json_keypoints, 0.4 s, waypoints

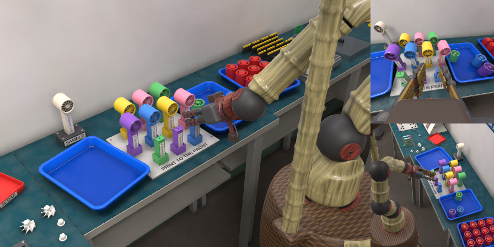R 347 265 949, 81 7 -58, 11 -99 4, 38. Base. Camera -565 780 1660, 72 -38 -58, -47 -88 -1
{"arm": {"points": [249.8, 256.5, 1017.9, 344.2, 294.1, 947.7, 350.8, 236.1, 949.8]}, "base": [0.0, 0.0, 0.000]}

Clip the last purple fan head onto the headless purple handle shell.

{"arm": {"points": [321.6, 189.8, 1044.9, 381.1, 218.1, 938.0, 383.6, 145.0, 945.4]}, "base": [0.0, -0.1, 0.000]}
